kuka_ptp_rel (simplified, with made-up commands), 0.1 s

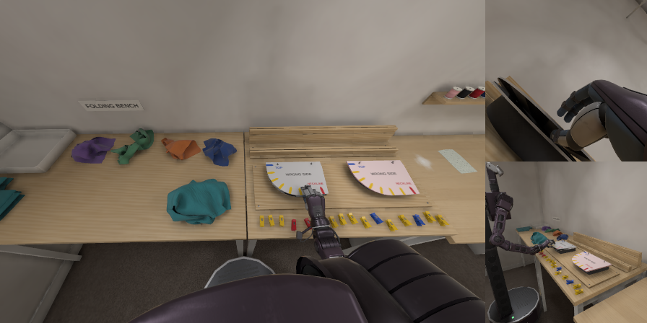R joints -32 18 10 93 17 34 0, 358 -323 71, 87 -15 -47, 48 2 88, 19, tips 13 22 105, 20 54 106, 5 54 105, -8 33 55, -18 33 50. Torso joints 768. Base. Head -12 53. Camera 121 -18 672, 59 -12 -80, -21 -98 0

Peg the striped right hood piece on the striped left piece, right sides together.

PTP_REL {A1 -0.67, A2 -0.20, A3 0.02, A4 0.09, A5 -0.08, A6 0.60, A7 -0.01}
GRIP(18.6)
